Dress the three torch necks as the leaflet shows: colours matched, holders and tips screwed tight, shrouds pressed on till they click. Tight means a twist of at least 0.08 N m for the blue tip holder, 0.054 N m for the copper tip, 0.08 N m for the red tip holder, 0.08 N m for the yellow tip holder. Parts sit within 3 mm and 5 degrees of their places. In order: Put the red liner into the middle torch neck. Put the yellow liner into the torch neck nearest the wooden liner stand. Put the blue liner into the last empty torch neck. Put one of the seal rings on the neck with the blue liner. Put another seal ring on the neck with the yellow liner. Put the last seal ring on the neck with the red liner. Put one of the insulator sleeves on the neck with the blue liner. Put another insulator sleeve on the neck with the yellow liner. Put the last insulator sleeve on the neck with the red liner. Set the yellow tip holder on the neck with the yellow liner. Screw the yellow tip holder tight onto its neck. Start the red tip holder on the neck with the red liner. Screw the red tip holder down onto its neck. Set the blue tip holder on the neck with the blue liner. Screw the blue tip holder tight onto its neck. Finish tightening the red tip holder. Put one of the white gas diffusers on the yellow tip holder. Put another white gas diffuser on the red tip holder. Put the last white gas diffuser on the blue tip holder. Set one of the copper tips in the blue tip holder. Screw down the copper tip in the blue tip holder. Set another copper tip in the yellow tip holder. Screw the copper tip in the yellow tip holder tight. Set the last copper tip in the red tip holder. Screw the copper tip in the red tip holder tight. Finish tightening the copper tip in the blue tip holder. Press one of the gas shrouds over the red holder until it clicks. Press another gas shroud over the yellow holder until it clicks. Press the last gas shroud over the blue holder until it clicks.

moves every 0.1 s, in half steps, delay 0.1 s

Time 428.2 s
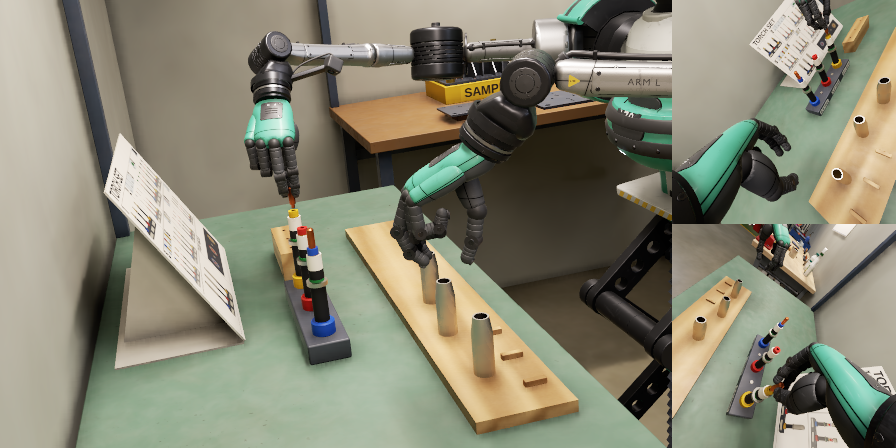C519 R470587549498600498497498400002t515537624i524555626m506553625r490542560l479540554e538552616 L520586462500600500595500470034t515478624i524429625m506429625r490460566l479461559e623546431

R502504501
R504502500
R502500501
R499500504
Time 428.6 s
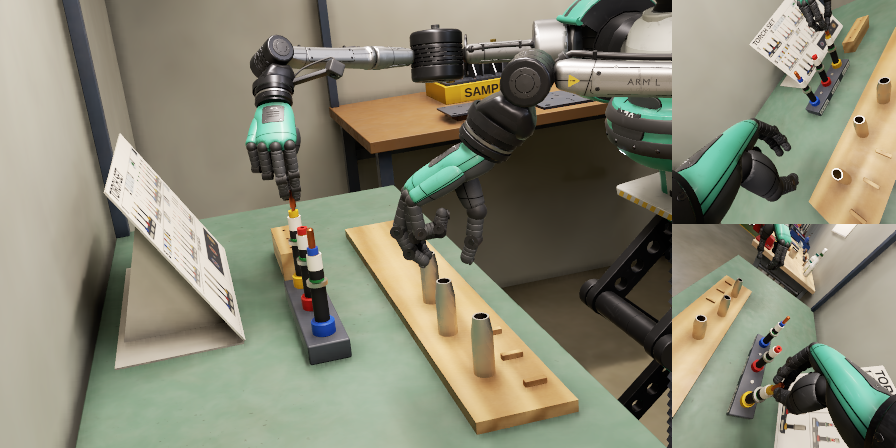C519 R470588549498600498497498400002t515537624i524555626m506553625r490542560l479540554e538553617 L520586462500600500595500470034t515478624i524429625m506429625r490460566l479461559e623546431

R497500503
R496500500
R497500497
R500498496
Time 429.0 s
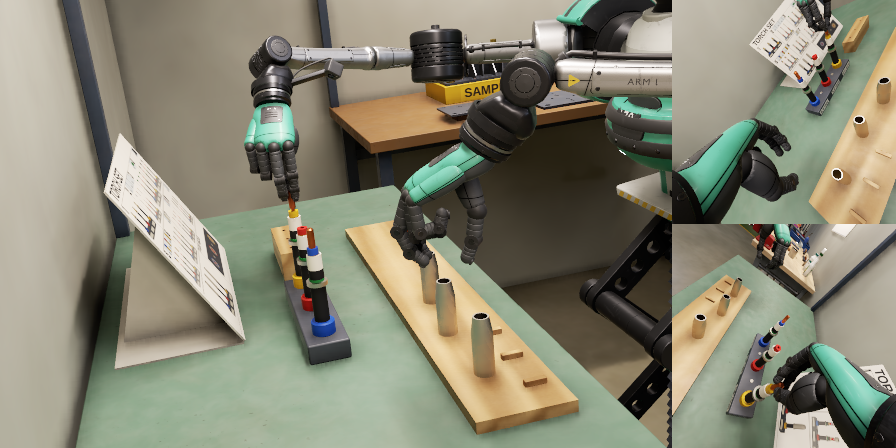C519 R469588549499600498497498400002t515537624i524555626m506553625r490542560l479540554e538553616 L520586462500600500595500470034t515478624i524429625m506429625r490460566l479461559e623546431

R501498496
R503500499e500492504
R502502501
R501504503
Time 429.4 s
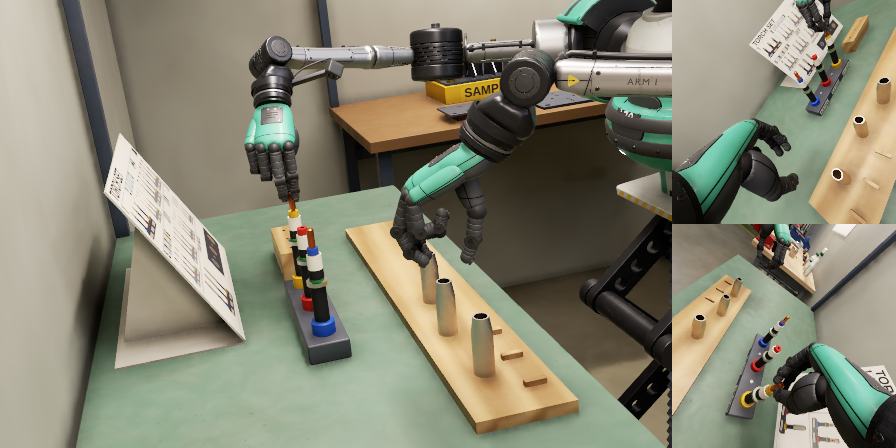C519 R470589549498600498497498400002t515537624i524555626m506553625r490542560l479540554e538552616 L520586462500600500595500470034t515478624i524429625m506429625r490460566l479461559e623546431

R501504503
hold
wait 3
R500502500501542498500t501508497i499495498m499497498
R502502501501582498500t501510497i499494498r500500498l500501498
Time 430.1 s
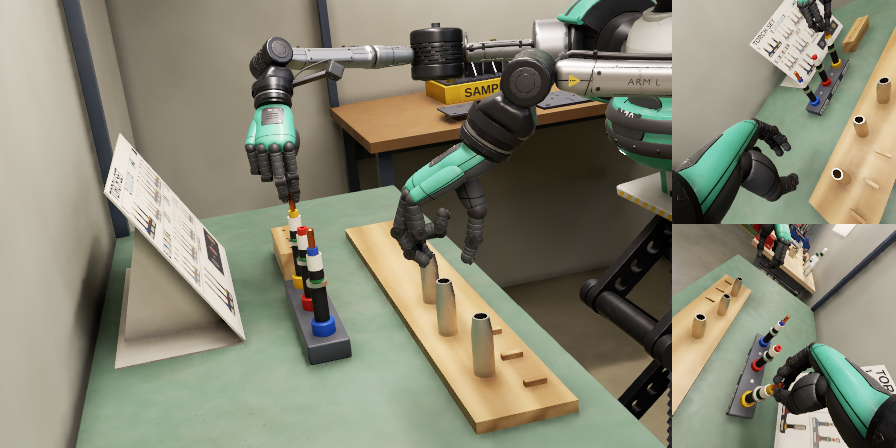C519 R470589549498600498497498400001t515538624i524555626m506553625r490542560l479540554e538552617 L520586462500600500595500470034t515478624i524429625m506429625r490460566l479461559e623546431

R503502503501598498500t501511497r500501497
R502502501499598497500t502512496i498492497m500497498e515460546
R501502496499598497500t502512496m500496498r500501498l500500498
R500502496499598497500
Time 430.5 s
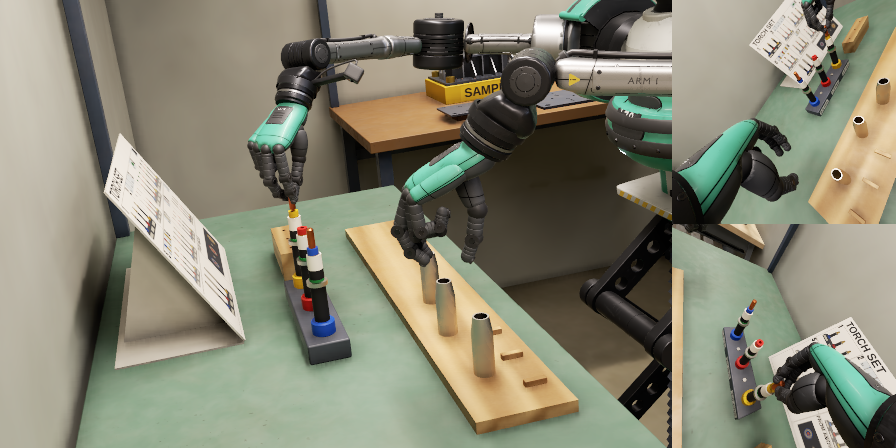C519 R470589550499600499438499421000t514540624i525555626m506551624r490543557l478541552e541548631 L520586462500600500595500470034t515478624i524429625m506429625r490460566l479461559e623546431

R499502497501600498500
R499502497501602498500e495466447
R499502497501602498500
R497502497501602498500e493480412
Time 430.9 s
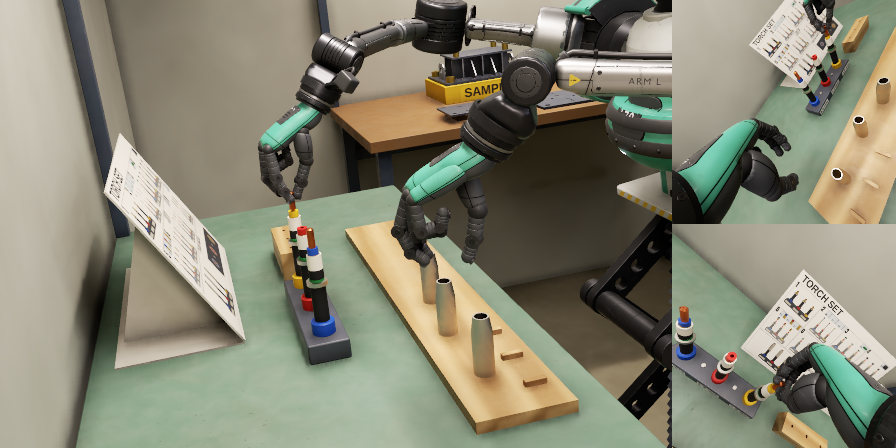C519 R471589549500600499402500481000t513540623i524554625m506551623r490543556l478541551e541540626 L520586462500600500595500470034t515478624i524429625m506429625r490460566l479461559e623546431

R497502497503604499500
R497502497503604499500
R497502497503596499500
R496502499501588496500
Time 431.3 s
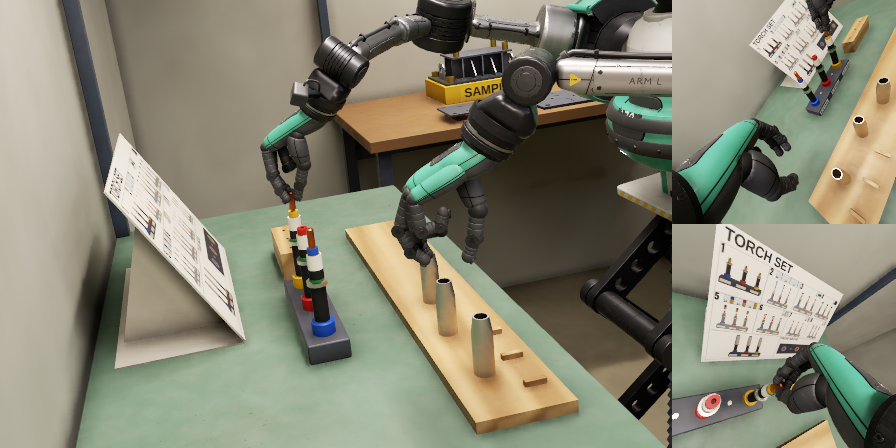C519 R470589548499600499414500552000t513540624i524553625m506550623r490543556l478541551e540538607 L521586462500600500595500470034t515478624i524429625m506429625r490460566l479461559e623546431

R498500499501574498500t504512496i498494498
R498502499501546498500t504506498i499499499m500502500r500499502l500500502
R500502500501520498500t503498500i499504500m501507501r500497506l501499503
R500502500501502498500t503494501i500507500m501509502r500498509l501498507
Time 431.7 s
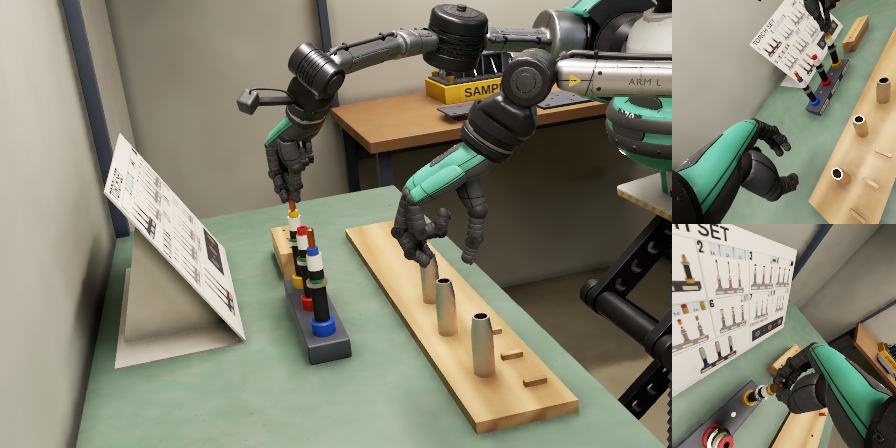C519 R470589548499600500450500587000t512539624i524553625m505551624r490543557l478541551e543543587 L520586462500600500595500470034t515478624i524429625m506429625r490460566l479461559e623546431

R499502502501482498500t503493501i500506500m501509502r500499507l501499504e491500531
R500502500499452497500i500505500m501507501r500500504
R502500501498426499500t500498500i500502500m500502500l500500502
R503498503498410499500
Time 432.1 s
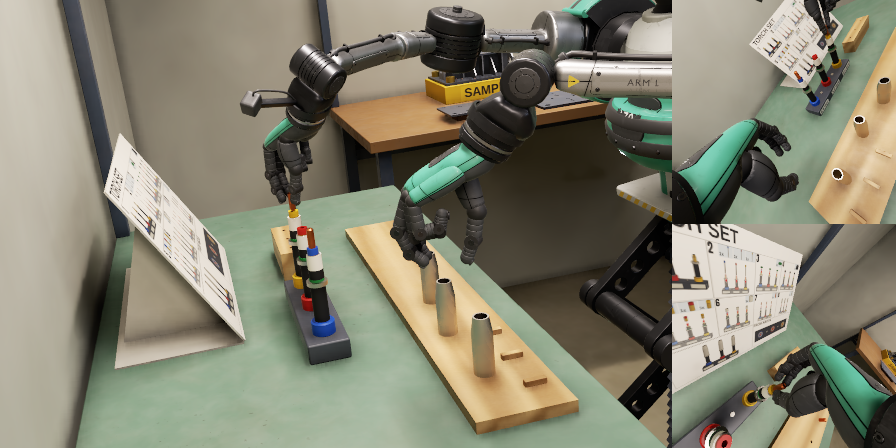C519 R470590548500600500439500579013t515533625i524560625m507561625r490540565l479540557e542543593 L520586462500600500595500470034t515478624i524429625m506429625r490460566l479461559e623546431

R505498504498400499500i500499500l500499502
R503500503499396497500t500501500m500499500e500498607
R502500501499394497500
R502500501498394499500
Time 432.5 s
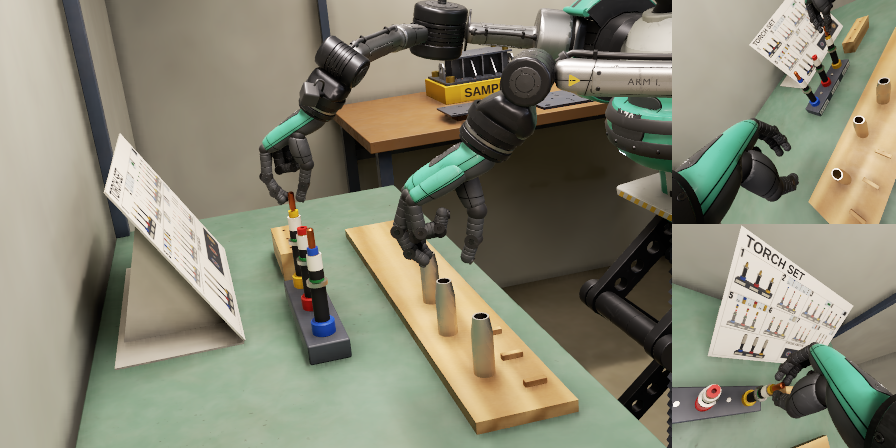C519 R470590549500600500402500522013t515533624i524561625m506561625r490540566l478539559e540541616 L520586462500600500595500470034t515478624i524429625m506429625r490460566l479461559e623546431

R501500503498394499500l501500501e509524567
R499498504498396499500
R497496501498398499500
R497500501496398499500
